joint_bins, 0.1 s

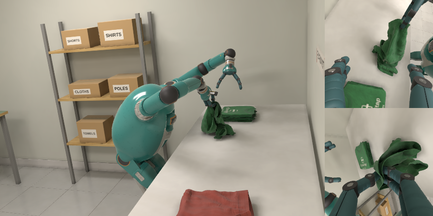R joints 138 74 -83 127 -73 44 13, 431 14 229, 22 66 -72, -21 -69 -69, 0, tips 0 -4 142, 12 7 145, -12 7 145. L joints 119 87 -60 93 -48 89 -125, 501 208 280, 1 -57 -82, -98 -17 10, 126, tips 0 75 146, 12 -74 147, -12 -74 146. Torso joints 360. Base. Camera 869 -2011 809, -34 90 -27, 94 33 -11

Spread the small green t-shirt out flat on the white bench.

128 134 134 125 137 130 121 0 128 128 128 128 128 128 128 128 128 123 132 131 127 135 125 120 255 128 128 128 128 128 128 128 128 128 128 128 128 128
